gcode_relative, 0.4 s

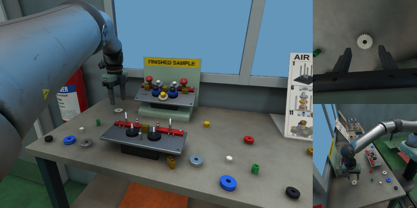R 722 248 62, 0 0 -100, 97 -26 0, 54. Base. Camera 92 -137 345, 87 29 -39, 31 -95 -1

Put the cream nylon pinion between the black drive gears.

G91 G1 X0.5 Y0.8 Z-2.8
